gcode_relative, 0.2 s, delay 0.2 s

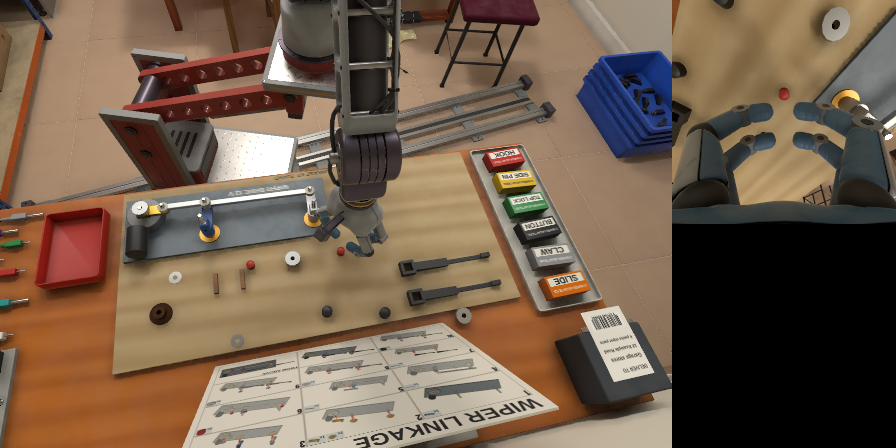R 431 -505 863, -1 0 -100, -82 58 0, 19, tips 18 -18 130, 18 17 130, -18 17 130, -18 -17 130. Base. Camera 405 -814 1508, 0 46 -89, 99 11 5

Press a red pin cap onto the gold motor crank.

G91 G1 X0.0 Y1.2 Z-22.1 A0.4 B-0.2 C0.0 S26.1
